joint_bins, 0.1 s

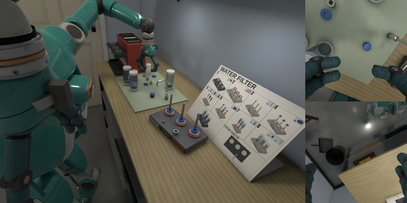R joints 101 109 -51 132 129 -104 -35, 260 -319 350, 0 0 -100, 0 100 0, 126, tips 0 -75 146, 12 74 147, -12 74 147. L joints 60 111 -55 118 -76 72 -11, 357 437 165, 4 -3 -100, 80 -60 5, 45, tips 0 32 130, 12 -30 131, -12 -30 131. Torso joints 466. Base. Camera 398 -478 571, -1 83 -56, 100 4 5

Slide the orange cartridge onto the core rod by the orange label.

128 128 128 128 128 128 128 255 128 128 128 128 128 128 128 128 128 122 138 120 122 135 119 100 90 128 128 128 128 128 128 128 128 128 128 128 128 128
